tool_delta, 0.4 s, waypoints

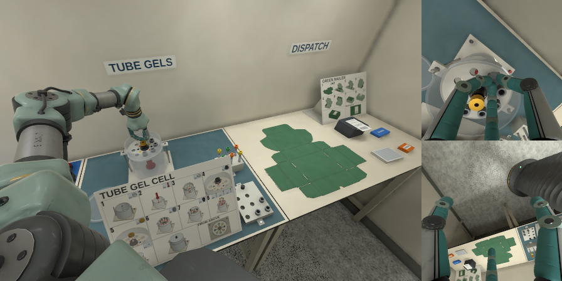R 541 206 -92, 0 100 0, -84 0 54, 142, tips 0 -82 147, 71 41 147, -71 41 147. L -322 524 643, -6 99 16, 6 -15 99, 5, tips 0 17 146, 7 -4 146, -6 -3 146. Base. Head 33 40. Camera 1550, 0 64 77, 100 0 0

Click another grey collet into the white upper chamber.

R497504499500500500500 L503505489501500500508t500504500i503498500m497498500
